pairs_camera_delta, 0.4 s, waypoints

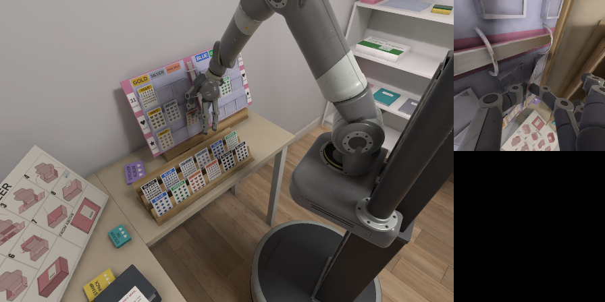R -138 -163 1085, -47 62 62, 66 72 -22, 0, tips 0 -12 176, 30 106 171, 0 9 178, -30 106 170. Base. Camera 1558, -3 -73 -68

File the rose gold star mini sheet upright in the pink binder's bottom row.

position x=-1 y=+0 z=+4 rotation rx=+4.6 ry=-2.4 rz=+3.0 thumb thumb_x=+0 thumb_y=+4 thumb_z=-1 index index_x=+0 index_y=+0 index_z=+0 middle middle_x=+0 middle_y=-6 middle_z=-3 ring ring_x=+0 ring_y=+1 ring_z=+0 | base forward=+0 left=+0 turn_left=+0.0
